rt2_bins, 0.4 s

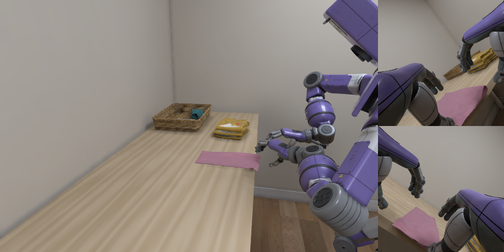R 445 -56 878, 63 23 -74, 70 26 67, 58, tips 15 10 125, 21 83 126, 4 83 126, -13 83 122. L 443 55 878, 63 -23 -75, -70 26 -67, 58, tips 15 -10 124, 21 -83 125, 4 -83 125, -13 -84 122. Base. Camera 148 1030 1333, 55 -78 -30, -82 -57 -3

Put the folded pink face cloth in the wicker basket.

0 128 128 128 128 128 128 101 128 128 128 128 128 128 128 128 128 128 128 128 128 128 128 128 128 128 100 128 128 128 128 128 128 128 128 128 128 128 128 135 77 150
